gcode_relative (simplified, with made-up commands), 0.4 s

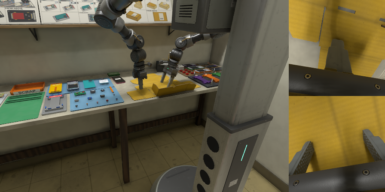R 500 -39 17, 1 34 -94, 100 -2 0, 89. L 470 160 30, 0 -8 -100, -100 -5 0, 0. Base. Camera -470 547 463, 82 -36 -44, -40 -92 1

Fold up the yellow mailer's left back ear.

T1 G91 G1 X0.0 Y0.0 Z0.0 A0.0 B0.0 C0.0 S90.0
T2 G91 G1 X34.1 Y20.2 Z-15.5 A3.8 B0.2 C0.0 S0.1
